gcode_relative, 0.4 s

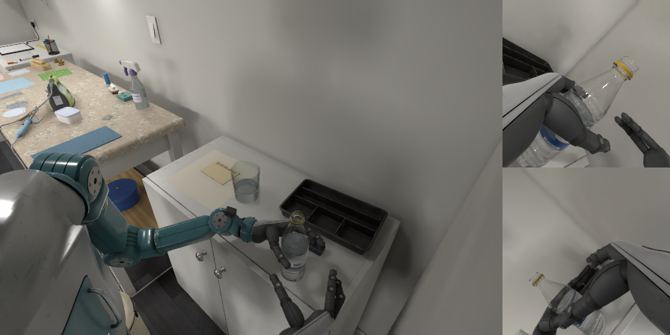R 522 138 142, 0 100 0, 100 0 0, 96, tips 15 -12 123, 21 106 124, 4 106 125. L 538 219 112, 50 -87 0, -87 -50 0, 84, tips 15 3 124, 21 -96 126, 4 -97 125. Camera 426 -170 655, 0 80 -60, 100 -3 -3

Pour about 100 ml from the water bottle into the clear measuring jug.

T2 G91 G1 X0.0 Y0.0 Z0.0 A0.0 B0.0 C0.0 S68.0
T2 M100 (thumb) 0.1 -6.6 0.1
T2 M100 (index) 0.0 5.4 0.0
T2 M100 (middle) 0.1 6.4 0.0
